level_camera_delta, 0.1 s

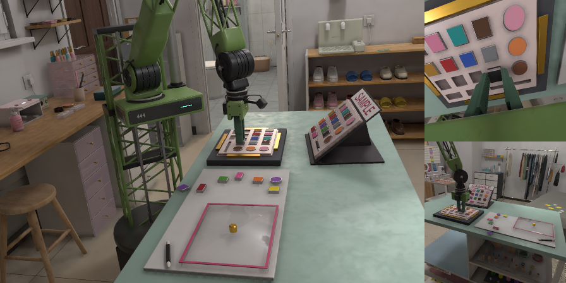R 46 458 1231, 0 100 0, -23 0 -97, 25. Base. Camera 495, -3 34 94, 100 10 0

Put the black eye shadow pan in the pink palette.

R500505500500500500475 B500500500
